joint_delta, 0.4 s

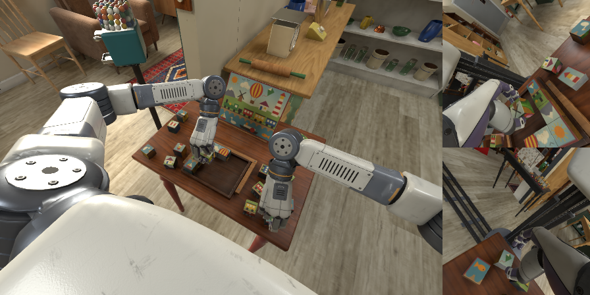R joints 70 10 -94 95 102 -101 -115, 336 -6 75, 0 0 -100, -92 -39 0, 47, tips 15 16 125, 24 78 126, 6 78 126, -10 40 66, -21 40 60. L joints 56 56 -69 98 105 -105 -142, 397 276 89, 0 -26 -97, 100 2 0, 33, tips 15 -22 124, 23 -70 126, 6 -70 125, -10 -43 56, -22 -41 51. Torso joints 687. Camera 112 38 629, 50 31 -81, 53 -85 0

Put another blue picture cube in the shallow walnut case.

R500500498502497497492499t500500500i500500500m500500500r500500499l500500500 L500500500500500500500486t501486497i499508498m499506498r500500500l501500501
